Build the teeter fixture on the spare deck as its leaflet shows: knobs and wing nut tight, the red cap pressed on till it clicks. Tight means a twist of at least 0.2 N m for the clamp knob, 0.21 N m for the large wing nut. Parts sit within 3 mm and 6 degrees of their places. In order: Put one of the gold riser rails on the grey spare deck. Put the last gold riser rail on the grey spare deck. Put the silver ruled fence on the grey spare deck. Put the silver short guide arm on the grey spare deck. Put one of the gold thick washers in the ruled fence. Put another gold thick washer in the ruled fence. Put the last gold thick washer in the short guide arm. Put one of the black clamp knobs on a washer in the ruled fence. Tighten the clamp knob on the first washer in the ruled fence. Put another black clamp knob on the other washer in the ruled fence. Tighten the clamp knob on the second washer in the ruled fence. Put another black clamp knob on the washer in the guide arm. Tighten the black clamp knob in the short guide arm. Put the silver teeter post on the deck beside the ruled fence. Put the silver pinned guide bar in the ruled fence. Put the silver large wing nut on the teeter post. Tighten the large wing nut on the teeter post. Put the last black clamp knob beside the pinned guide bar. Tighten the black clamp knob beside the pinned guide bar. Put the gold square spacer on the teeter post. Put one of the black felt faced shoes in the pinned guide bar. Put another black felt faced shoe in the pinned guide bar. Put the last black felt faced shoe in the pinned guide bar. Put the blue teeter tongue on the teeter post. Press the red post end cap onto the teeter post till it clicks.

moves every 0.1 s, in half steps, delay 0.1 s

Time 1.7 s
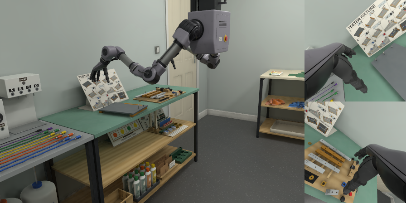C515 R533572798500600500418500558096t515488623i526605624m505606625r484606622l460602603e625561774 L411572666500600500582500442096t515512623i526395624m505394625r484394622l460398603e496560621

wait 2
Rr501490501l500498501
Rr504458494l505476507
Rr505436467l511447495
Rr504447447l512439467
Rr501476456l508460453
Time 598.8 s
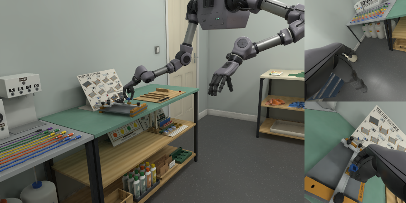C515 R453610687498600501410498543019t515530624i522564625m505564625r488543556l472540551e553543696 L578566529500600500590500543096t515512623i526395624m505394625r484394622l460398603e678493539

hold
hold
R500502500
hold
R498506499
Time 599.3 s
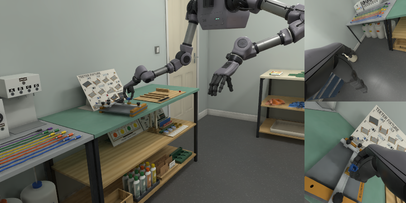C515 R453610688498600501410498543019t515530624i522564625m505564625r488543556l472540551e553543696 L578566529500600500590500543096t515512623i526395624m505394625r484394622l460398603e678493539

R498508499
R500510500
R500512500
R500512500
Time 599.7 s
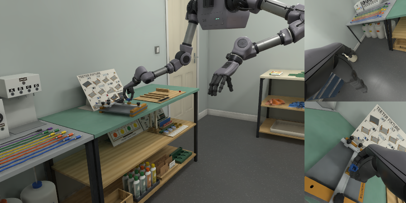C515 R452611688498600501410497543019t515530624i522564625m505564625r488543556l472540551e553543696 L578566529500600500590500543096t515512623i526395624m505394625r484394622l460398603e678493539

R500510500
R500512500
R500512500
R500508500
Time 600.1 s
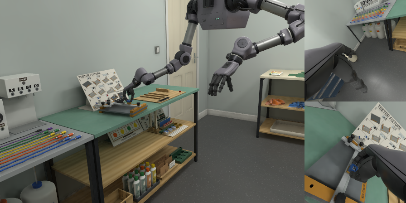C515 R452614688498600501410498543019t515530624i522564625m505564625r488543556l472540551e552543695 L578566529500600500590500543096t515512623i526395624m505394625r484394622l460398603e678493539

R500500500
R502500501
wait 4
Rt502516495m500491496
Rt501508498i500495499m500496498
Rt500499500i500501500m500500501
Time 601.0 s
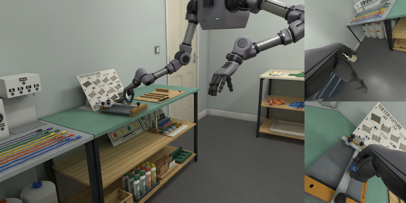C515 R452614688498600501410497543019t515530624i522564625m505564625r488543556l472540551e552543695 L578566529500600500590500543096t515512623i526395624m505394625r484394622l460398603e678493539

Rm500501500
Ri500501500m500501500
Rt500499500i500501500
Ri500502500m500502500
Rt500496500i500504500m500504500
Rt500497500i500503500
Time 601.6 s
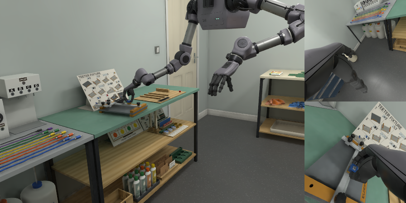C515 R453615688498600501410498543024t515528624i522567625m505567625r488543556l472540551e552543695 L578566529500600500590500543096t515512623i526395624m505394625r484394622l460398603e678493539

Rm500502500r500499502l500499502
Rt500499500r500499505l501498505
R499492502t500499500r500499505l501498507
R500482500r500499505
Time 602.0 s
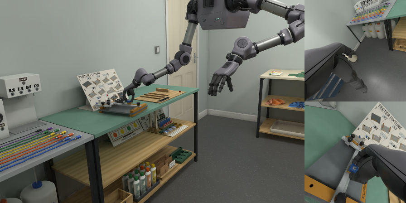C515 R452614688498600501410498543029t515525624i522569625m505569625r488542559l473538554e552543695 L578566529500600500590500543096t515512623i526395624m505394625r484394622l460398603e678493539

R500470500r500499505l500500504
R500462500r500499505
R499468502
Rl500500501
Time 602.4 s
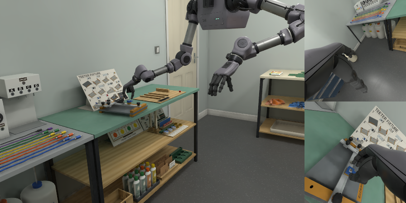C515 R452608688497600501410497543030t515524624i522569625m505569625r489540565l473538559e553543696 L578566529500600500590500543096t515512623i526395624m505394625r484394622l460398603e678493539

R500498500
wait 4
R499500497
hold
hold
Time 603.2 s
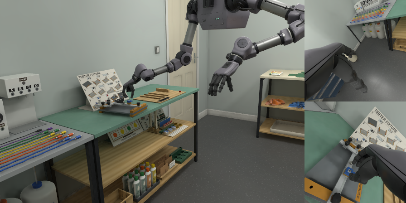C515 R452607688498600501410498543030t515524624i522569625m505569625r489540566l473538559e554543697 L578566529500600500590500543096t515512623i526395624m505394625r484394622l460398603e678493539

hold
R514498532500490500500t500501500i500498500m500498500
R528494567500478500500i500499500m500499500
R537496586501470498500t501508499i500496499m500497499r500500499l500500499
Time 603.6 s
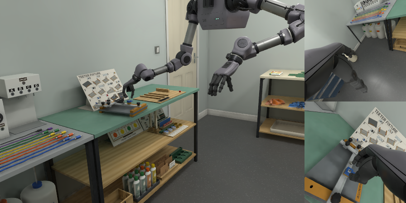C515 R453606690498600501409497540030t515524624i522569625m505569625r489540566l473538559e555543699 L578566528500600500590500543096t515512623i526395624m505394625r484394622l460398603e678493539

R537496586499468497500t500502500i500499500m500499500r500499500l500499500
R532498577498472499500t500504499i500497499m500497499r500500499
R529500567498476499500t499498501i500501501m500500501r500500501l500500501
R522500553501482498500t500502500i500499500m500499500r500501500l500501500
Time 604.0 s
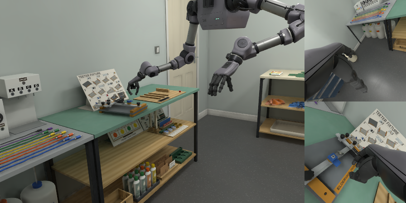C515 R461606708498600500402498519023t515529624i522567625m505567625r489540566l473537559e564542721 L578566529500600500590500543096t515512623i526395624m505394625r484394622l460398603e678493538

R518500543501486498500t501508498i500497499m500497499r500500498l500500498
R510500522t500499500i500501500m500501500r500499500l500500499
R503500508i500501501m500501501r500499501l500500501
Ri500502501m500502501l500500501
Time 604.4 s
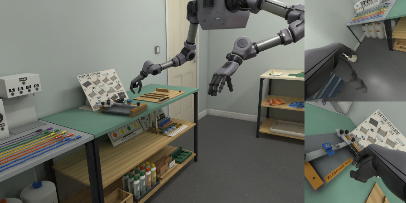C515 R465606717499600500400499509016t516533623i522565624m505565624r489540565l473537558e567538732 L578566529500600500590500543096t515512623i526395624m505394625r484394622l460398603e678493538

R500500500500498500500
hold
R500500500500500500500
B499500499
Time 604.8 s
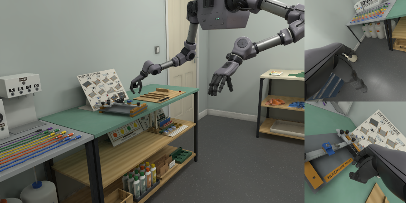C515 R465606717499600500400499508024t515527624i522567625m505567625r489540566l473537559e567538732 L578566529500600500590500543096t515512623i526395624m505394625r484394622l460398603e678493539

R500500500 B495496493
B487490480
B477484465
B467478452
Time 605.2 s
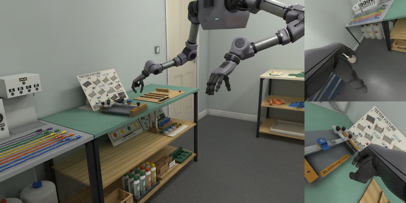C515 R469606726499600500401499512024t515527624i522567625m505567625r489540566l473537559e570538736 L575566534500600500592500539096t515512623i526395624m505394625r484394622l460398603e677493539

B459474441
B454470433
B450468428
B449468427
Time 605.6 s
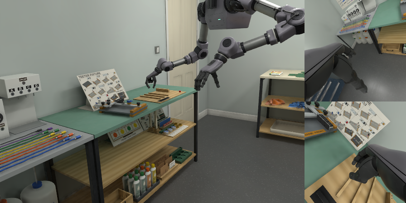C515 R497606768499600500405499530024t515527624i522567625m505567625r489540566l473537559e596538758 L566566559500600500598500522096t515512623i526395624m505394625r484394622l460398603e668493546

B450469428
B453471432
B458473439
B465477448
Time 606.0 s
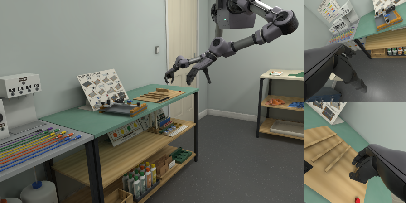C515 R539606809499600500413499549024t515527624i522567625m505567625r489540566l473537559e634538779 L562566591500600500600500501096t515512623i526395624m505394625r484394622l460398603e659493556

B473482460
B483488475
B493495489
hold
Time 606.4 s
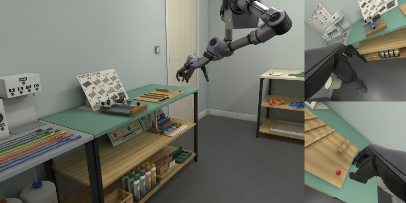C515 R563606826499600500419499558024t515527624i522567625m505567625r489540566l473537559e658538787 L563567607500600500600500490096t515512623i526395624m505394625r484394622l460398603e654493563

hold
hold
hold
hold
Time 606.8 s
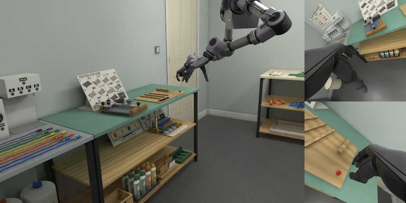C515 R562606826499600501419499558024t515527624i522567625m505567625r489540566l473537559e658538787 L563566606500600500600500490096t515512623i526395624m505394625r484394622l460398603e654493563

R494532493
R490562487
R488576482
R489570484
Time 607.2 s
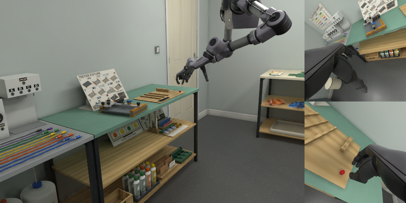C515 R561614824500600500419500558024t515527624i522567625m505567625r489540566l473537559e654540783 L563566606500600500600500490096t515512623i526395624m505394625r484394622l460398603e654493564

R491562490
R494550493
R499538497
R500526500
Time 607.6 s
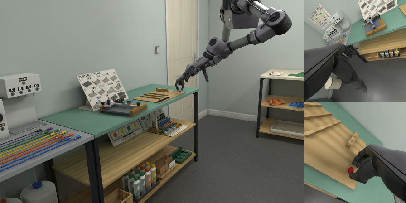C515 R559627822500600500419500558024t515527624i522567625m505567625r489540566l473537559e646542778 L563566606500600500600500490096t515512623i526395624m505394625r484394622l460398603e654493564

R502516501
hold
R500500500
hold
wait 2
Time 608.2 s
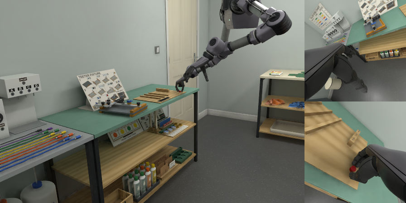C515 R559630822499600501419499558024t515527624i522567625m505567625r489540566l473537559e643542777 L563566606500600500600500490096t515512623i526395624m505394625r484394622l460398603e654493564

hold
R501500498
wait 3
Rt500501500i500498500m500498500
Rt500504500i500495500m500495500
hold
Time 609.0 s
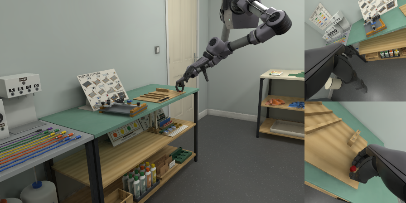C515 R560630822499600501419499558023t515528624i522566625m505566625r489540566l473537559e643542777 L563566606500600500600500490096t515512623i526395624m505394625r484394622l460398603e654493563

Rt500504500i499494500m500495500
Rt500503500i499494500m500495500
Rt500504500i499494500m500495500
Rt500502499i500497499m500499499
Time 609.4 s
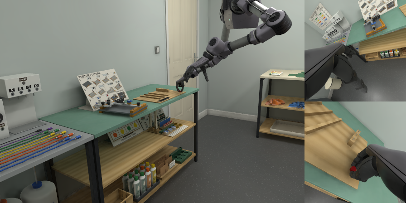C515 R559630822499600501419499558014t515531624i522560626m505560625r489540566l473537559e643542777 L563566606500600500600500490096t515512623i526395624m505394625r484394622l460398603e654493564

R500500500t501511497i500495498m500497498r500501498l500500499
Rt502518493i499492496m500494496r500500497l500500497
Rt503520493i499490496m500493496
R498494499i499488496m500492497r500500497
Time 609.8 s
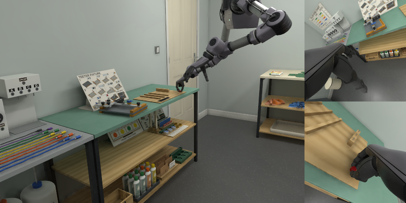C515 R560630822500600501419499558011t514533624i522560626m505559624r489540564l473538558e643542777 L563566606500600500600500490096t515512623i526395624m505394625r484394622l460398603e654493564

R493464495t502512497i499491497m500495498r500500497l500500498
R488432493l500500498
R476414485m500495498r500500497l500500498
R465412476t502515495i499490497m500494498l500501498
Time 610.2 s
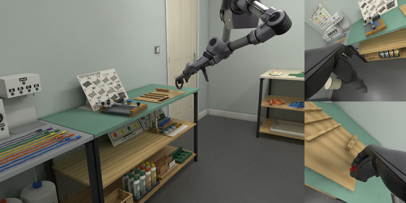C515 R558620821499600501419499558011t515533624i522560625m505558624r489540561l473537555e647542777 L563566606500600500600500490096t515512623i526395624m505394625r484394622l460398603e654493563

R461418474t502517494r500501497l500501498
R467430477t503519493i499489496m500493497r500501497l500501498
R468450477i499488496l500501498
R469470480t502515495i499489496m500494497r500501498
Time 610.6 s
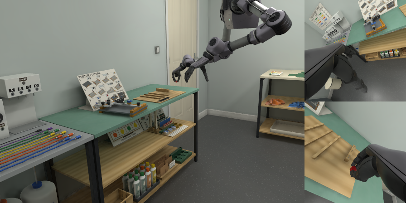C515 R550603815499600501419499558010t515533624i522560626m505558625r488541557l473539553e648542777 L563566606500600500600500490096t515512623i526395624m505394625r484394622l460398603e654493563

R481488488t502513496i499490497r500501499
R495496496501500498500t502512497i499491497m500495498r500502499l500501499
hold
Rt502513496
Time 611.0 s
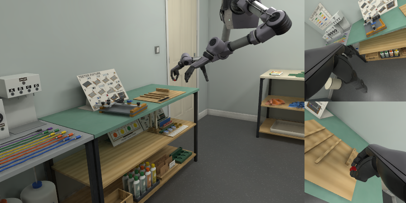C515 R547601813500600501419500558011t515533624i522560626m505558625r488542556l472540551e645543775 L563566606500600500600500490096t515512623i526395624m505394625r484394622l460398603e654493564

B501501501
B505504507
B513511518
B523519532
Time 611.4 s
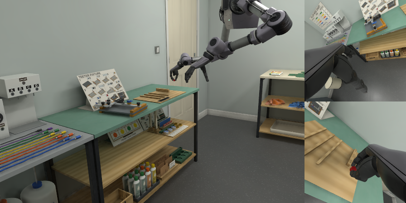C515 R544601811500600501418500557011t515533624i522560626m505558625r488543556l472540551e643543775 L563567604500600500600500492096t515512623i526395624m505394625r484394622l460398603e654493563

B532527545
B538532554
B544538562
B546541567
